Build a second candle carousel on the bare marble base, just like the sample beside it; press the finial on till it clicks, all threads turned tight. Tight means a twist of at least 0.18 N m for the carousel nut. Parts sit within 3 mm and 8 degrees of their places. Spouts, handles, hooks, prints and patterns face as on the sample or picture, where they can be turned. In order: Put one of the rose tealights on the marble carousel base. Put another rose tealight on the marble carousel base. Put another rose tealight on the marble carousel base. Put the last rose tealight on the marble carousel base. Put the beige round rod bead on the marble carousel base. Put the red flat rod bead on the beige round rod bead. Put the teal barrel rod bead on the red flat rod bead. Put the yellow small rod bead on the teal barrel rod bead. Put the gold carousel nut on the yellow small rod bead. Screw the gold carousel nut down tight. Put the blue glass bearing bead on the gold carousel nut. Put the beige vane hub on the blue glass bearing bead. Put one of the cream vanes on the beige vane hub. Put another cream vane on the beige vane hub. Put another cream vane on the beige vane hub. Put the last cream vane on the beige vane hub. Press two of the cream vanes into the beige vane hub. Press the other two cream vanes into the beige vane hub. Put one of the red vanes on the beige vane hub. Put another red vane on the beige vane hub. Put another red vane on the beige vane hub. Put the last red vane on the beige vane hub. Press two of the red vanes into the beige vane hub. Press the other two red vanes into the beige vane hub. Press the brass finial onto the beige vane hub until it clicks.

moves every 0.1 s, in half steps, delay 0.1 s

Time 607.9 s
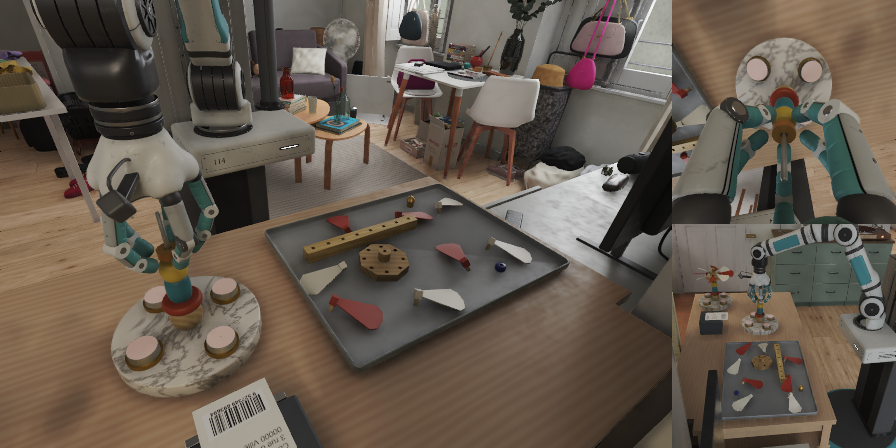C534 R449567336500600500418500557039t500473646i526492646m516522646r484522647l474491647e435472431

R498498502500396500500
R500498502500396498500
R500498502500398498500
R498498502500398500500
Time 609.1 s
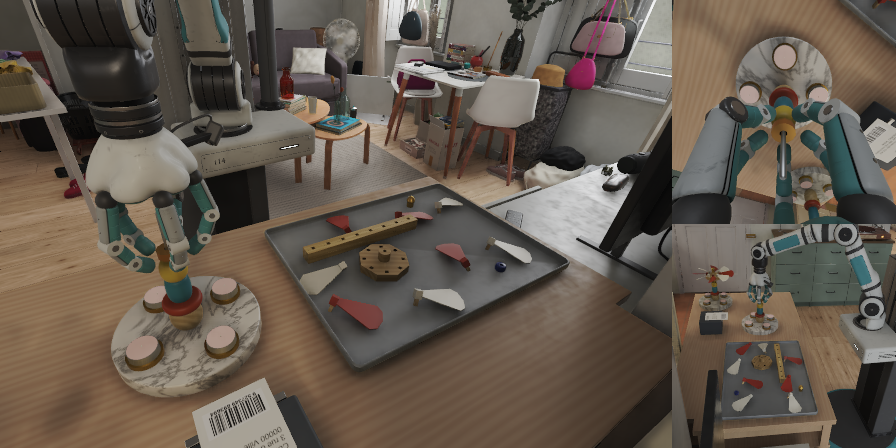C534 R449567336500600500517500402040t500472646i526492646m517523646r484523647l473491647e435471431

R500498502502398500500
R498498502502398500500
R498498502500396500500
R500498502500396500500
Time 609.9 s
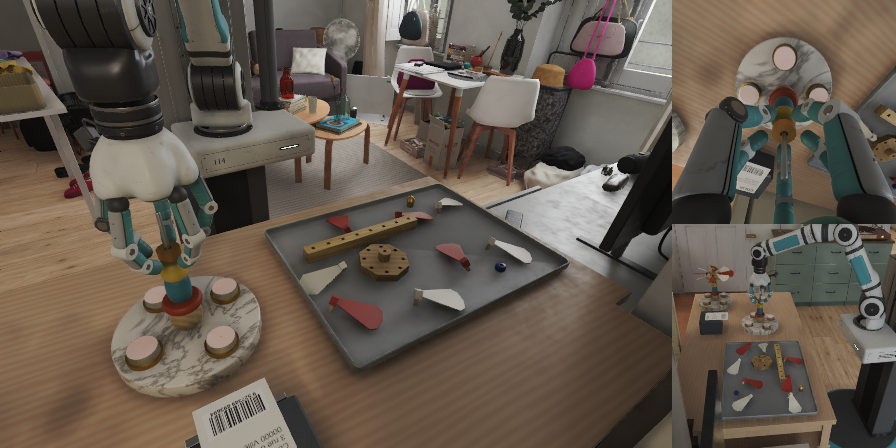C534 R449567336500600500598500518040t500472646i526492646m517523646r484523647l473491647e435472431

R500498502500396500500
R500498502500396500500
R498498502500398500500
R498498502500398500500
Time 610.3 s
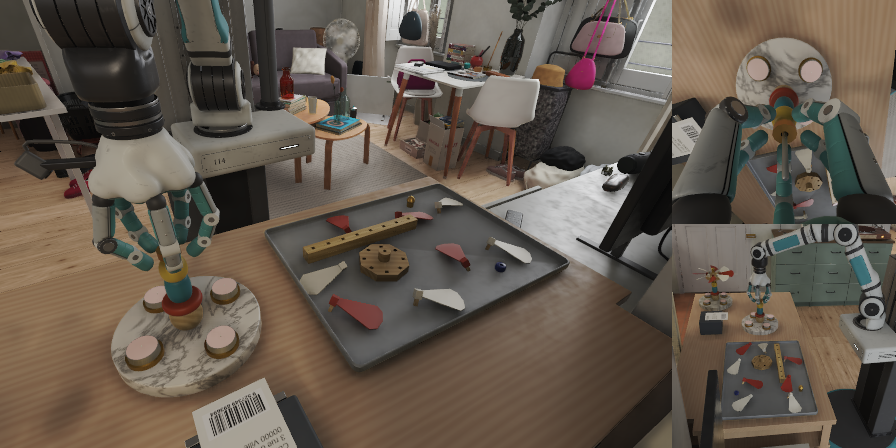C534 R449567336500600500557500582040t500472646i526492646m517523646r484523647l473491647e435472431

R500498502500404500500
R500498502500440500500
hold
hold
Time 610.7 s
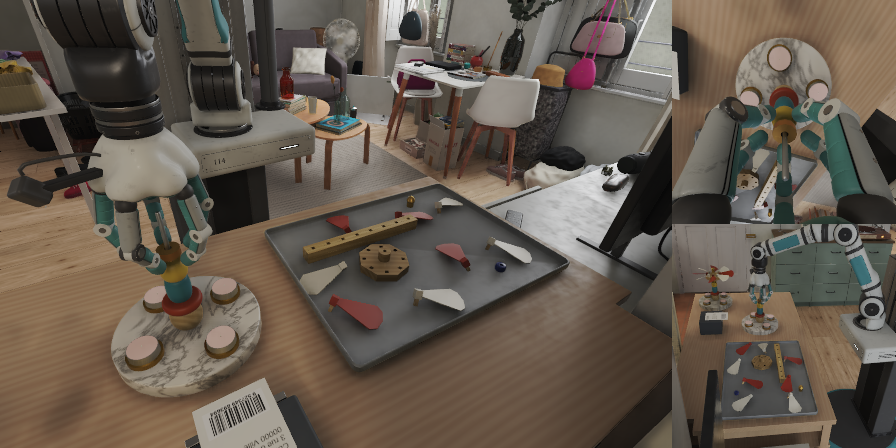C534 R449567336499600501505500600040t500472646i526492646m517523646r484523647l473491647e435472431

hold
Rt500503500i498501500m498498500r502497500l504501500
Rt500506500i494502500m496495500r504494500l507502500
Rt500509500i491503500m494493500r506492500l510503500
Rt500504500i491503500m494492500r503495500l505502500
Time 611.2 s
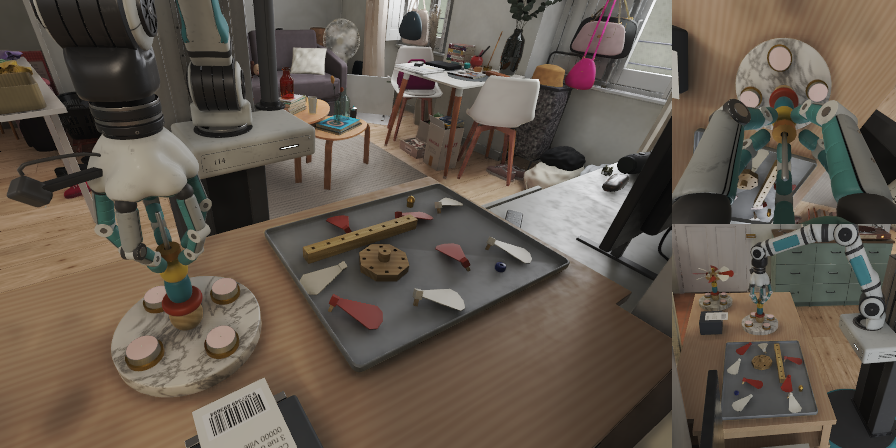C534 R449567336499600500505500600032t500476646i523493646m515520647r486519647l478493647e435472431

Rt500505500i495501500m497496500r503495499l505502499
Rt500501500i498500499m499499499r502498499l503501499
Rt500505497i492502495m496494495r506492495l510503495
Rt500509495i486505492m492488492r510487492l516505492
R500500502498522500500t500508496i487504493m492490494r508488493l514505493
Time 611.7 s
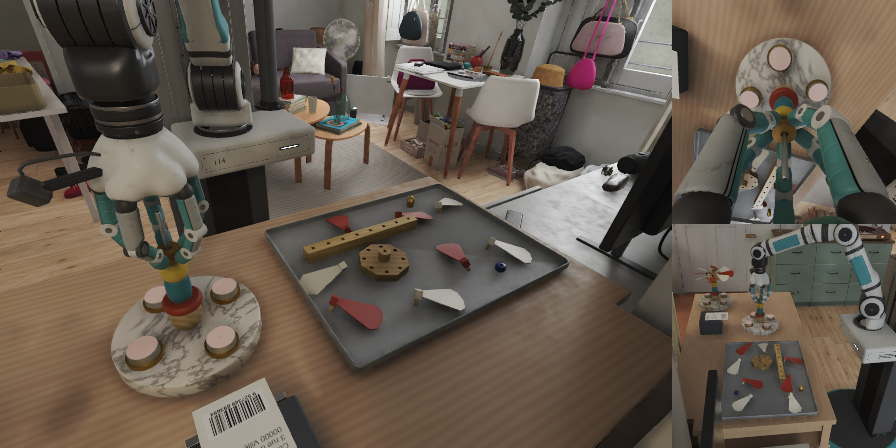C534 R449567336499600500505500600023t500481646i519494647m512516646r488516647l481494647e435472431

R498498502498564500500r508489493l513504493
R498498500500594500500m492491494
R498498500500602500500t500508496i487505493l514503492
R498498502500602500500t500509495i485505491m490489492r509487491l516504491
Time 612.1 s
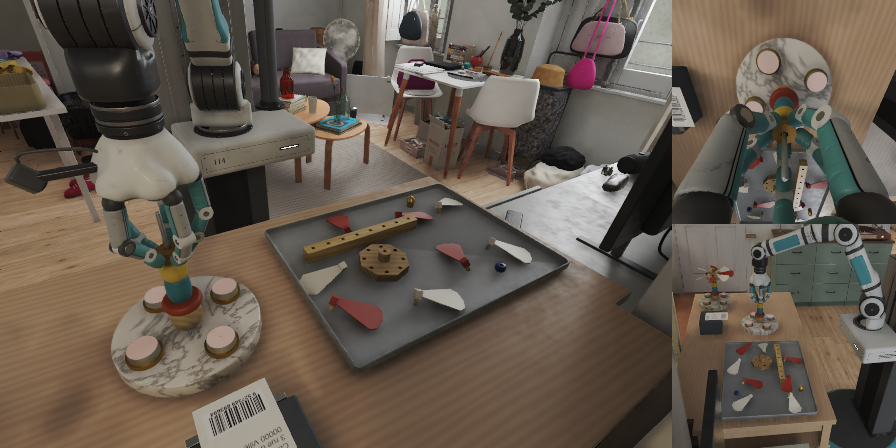C534 R449567336500600500545500589021t500482646i519494646m512515646r489515646l482495647e435472431

R500498502500602500500t500510494i483506490m489488491r510486490l517504490
R500498502500604500500t500511494m489487491r510485490l518504489
R500498502500604500500
R500498502500602500500r510486490
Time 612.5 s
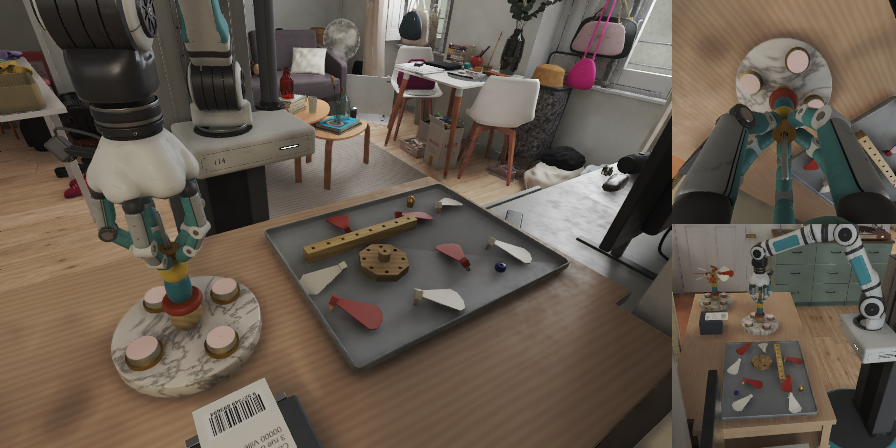C534 R449567336500600500598500521021t500482646i519494646m512515646r489514646l482495646e435472431

R500498502500602500500
R500498502498604500500
R500498502500604500500
R500498502500602500500
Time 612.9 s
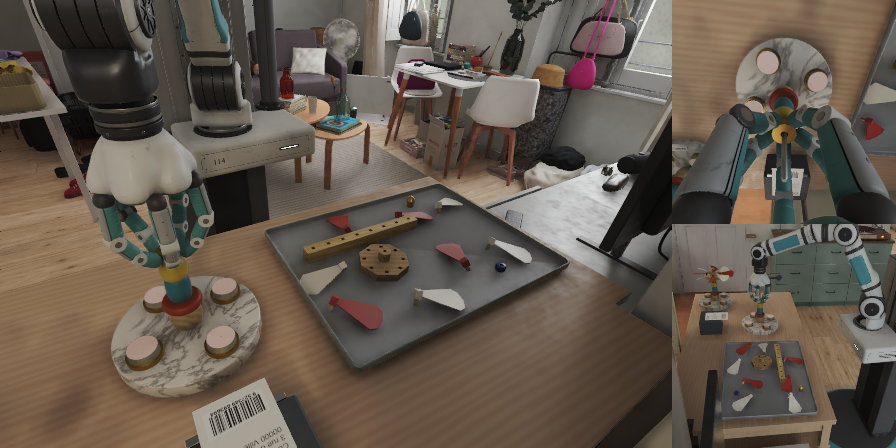C534 R449567336500600500589500454021t500482646i519495646m511515646r489514646l482495646e435471431

R500498502500602500500
R500498502500602500500
R500498500500604500500
R500498500500604500500
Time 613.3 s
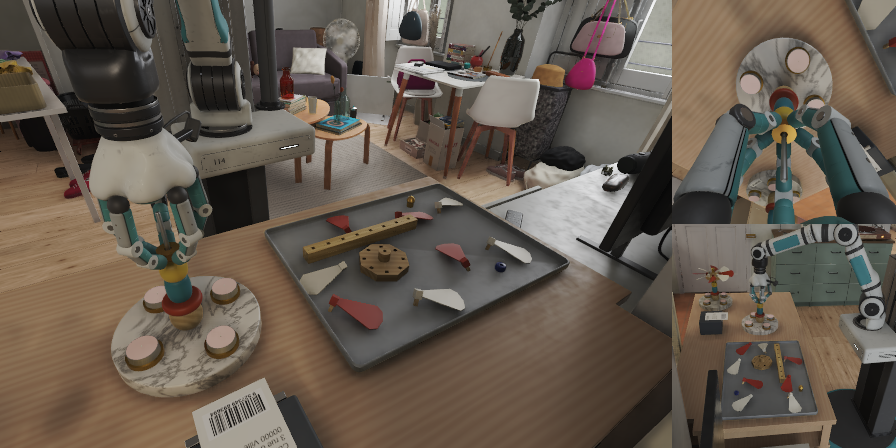C534 R449567336500600500531500405021t500482646i519495646m511514646r489514646l482494646e435472431

R500498502500602500500i483505491m489489492r511487491
R500498502500602500500
R500498500498604502500
R500498500498604502500
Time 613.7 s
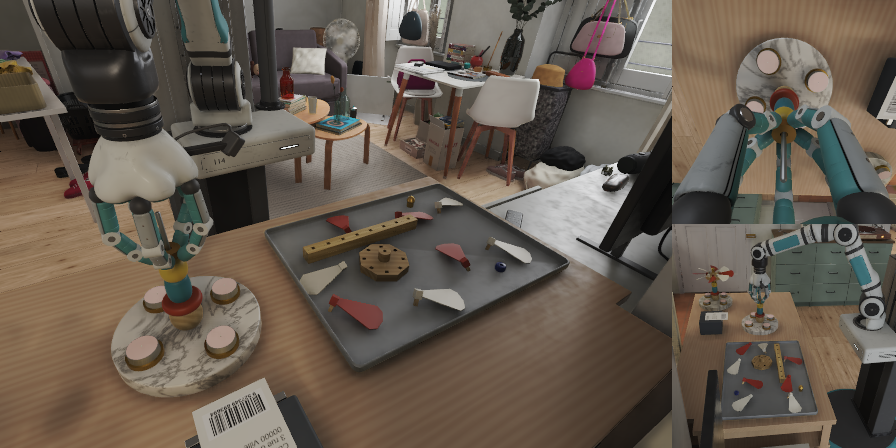C534 R449567336500600501455501411021t500482646i518495646m511515646r489514646l482494646e435472431

R500498500500602500500i483504491r512487490l519504489
R500498500500602500500
R500498500498602500500
R500498500498602500500
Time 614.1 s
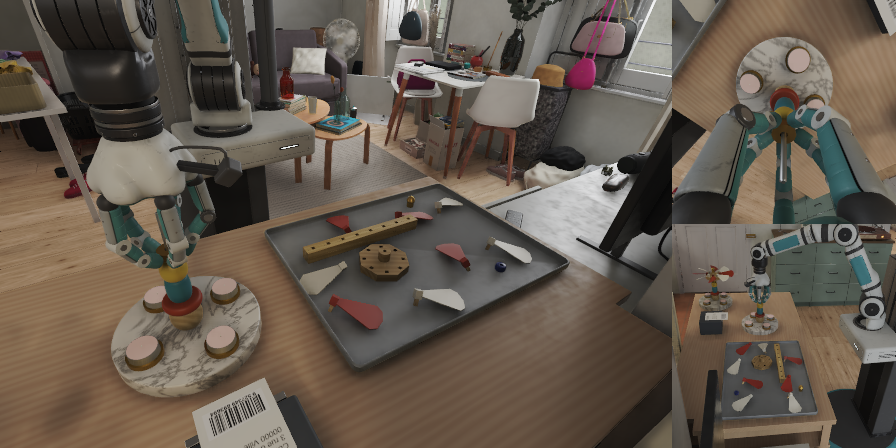C534 R449567336500600501405500469021t500482646i518494646m511515646r489515646l482494646e435472431

R500498500500604500500
R500498500500604500500
R500498500498602500500
R498498500498602500500
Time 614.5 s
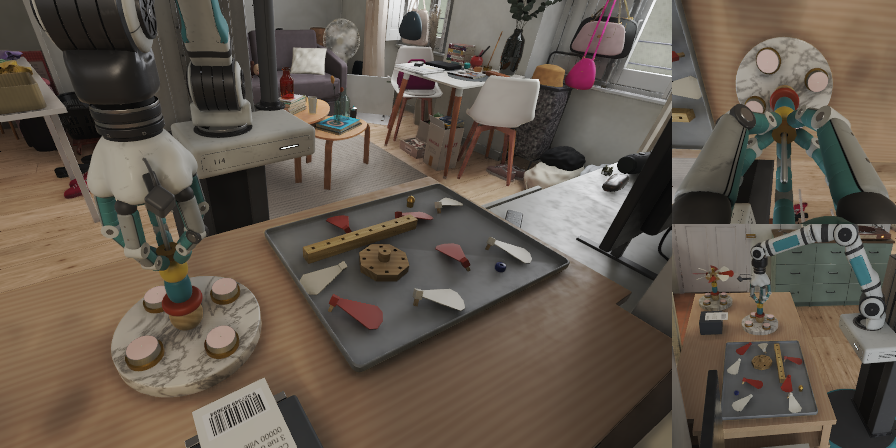C534 R449567336500600501416500554021t500482645i518494646m511515646r489515646l482494646e435472431

R498498500500604500500
R500498500500580500500
R500498500500538500500
hold
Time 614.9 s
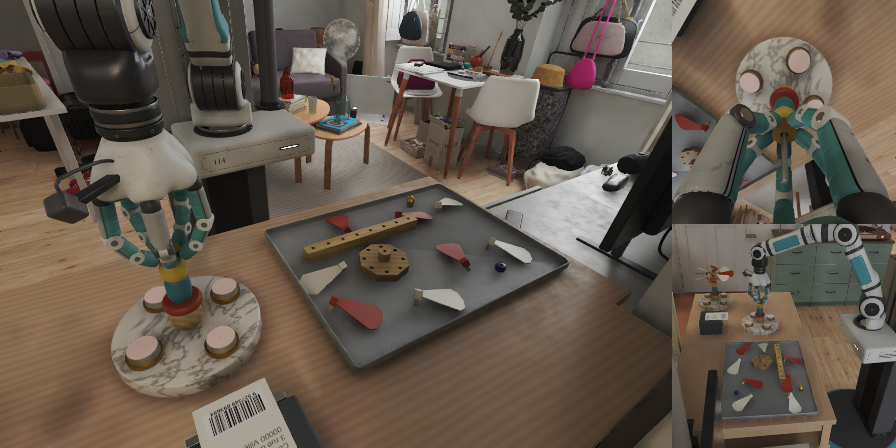C534 R449567336500600501465499594021t500482645i518494646m511515646r489515646l482494646e435472431

hold
Rt500508496i487503493m492491494r509489493l515502492
Rt500503499i495501498m497497498r503496498l505501498
Rt500499500i501500500m500501500r500501500l499500500
hold
R498498502t500499500m500500499r500500499
Rt500499500i500499500l499499500
Rt500497500i502499500m501502500r498502500l497499500
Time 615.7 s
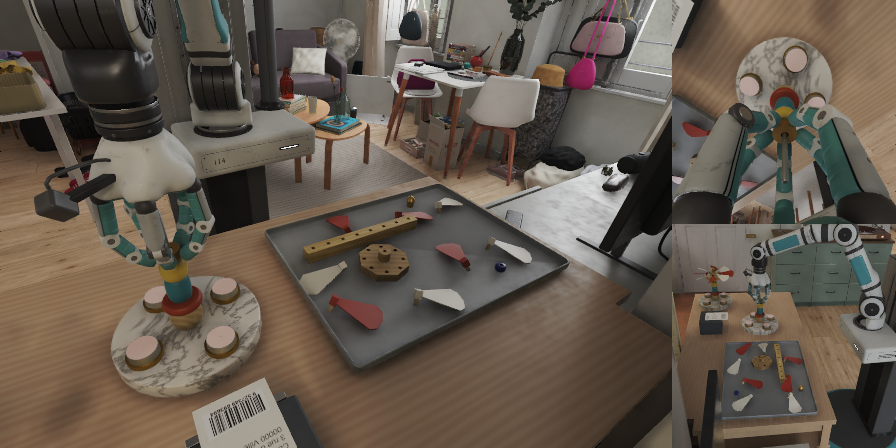C534 R449567336500600501466499594026t500480646i521494647m513517646r488517647l480494647e435472431

Ri503498500m502502500r498502500l497498500
hold
Rt500499500r499502500
R500498502500494500500t500498501m500501501l499500500
R500498502500456500500r499501500
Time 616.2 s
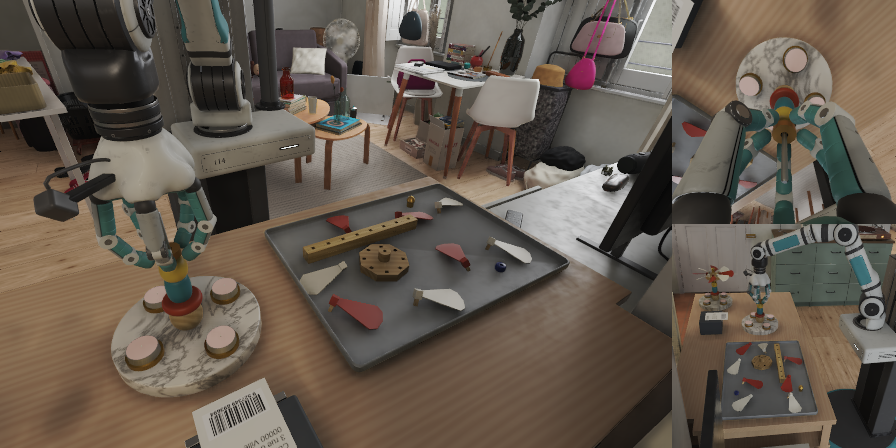C534 R449567336500600501466499594031t500477646i523492647m514519646r486519647l477492647e435472431

R500498502498416500500m500501500
R498500502498400500500t500499500
R498498502500398500500
R500498502500398500500
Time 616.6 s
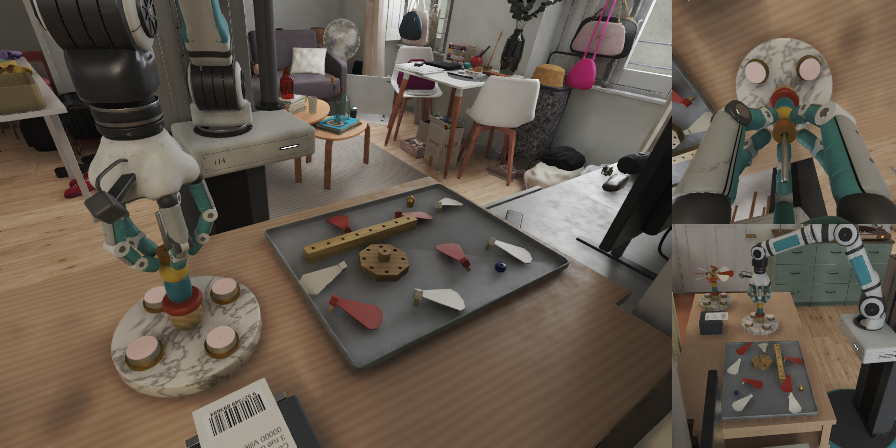C534 R449567336500600500424500565033t500476647i523492647m514520646r486520647l477493647e435471432

R500498502500398500500
R500498502500398500500
R498498500500396500500
R498498500500396500500
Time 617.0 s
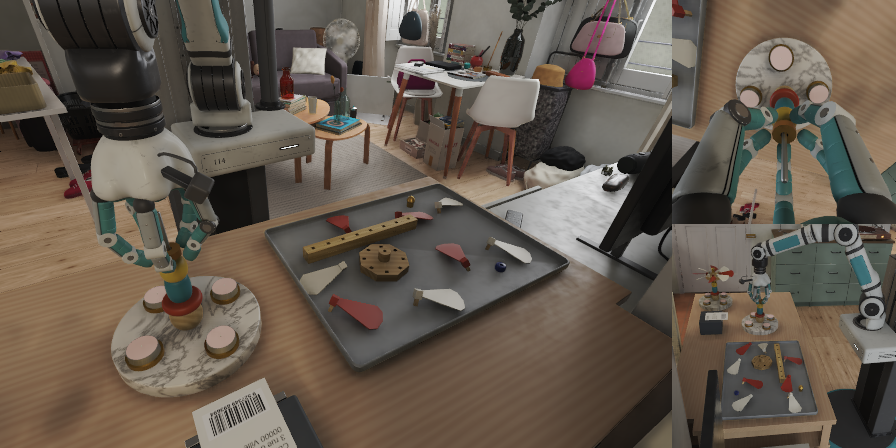C534 R449567336500600500402500482033t500475647i523492647m514520646r485520647l477493647e435471431

R498498502500398500500
R500498502502398500500
R500498502502398500500
R500500502500396498500
